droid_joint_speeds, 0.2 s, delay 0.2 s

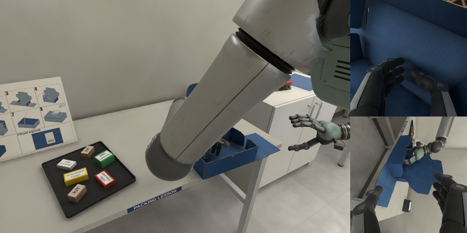R joints -28 71 -51 108 29 34 27, 283 -228 130, 62 76 -21, 5 23 97, 113, tips 0 -68 145, 23 63 147, 0 62 146, -23 63 147. L joints 20 23 -44 89 -62 -43 34, 448 35 19, 12 -36 -93, -27 89 -38, 10, tips 0 10 141, 23 -18 147, 0 -18 147, -23 -18 146. Torso joints 869. Base. Camera -91 509 577, 76 -43 -48, -48 -88 2

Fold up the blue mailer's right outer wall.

[0.00, 0.01, 0.00, 0.01, 0.01, -0.01, -0.03, 0.25, 0.000, 0.057, 0.011, 0.000, -0.041, 0.005, 0.000, -0.032, 0.005, 0.000, -0.040, 0.005, 0.00, 0.00, 0.00, 0.01, 0.00, 0.00, 0.00, 0.65, 0.000, 0.019, -0.002, 0.000, 0.000, 0.000, 0.000, 0.000, 0.000, 0.000, 0.000, 0.000, -0.001, 0.000, 0.000, 0.00]
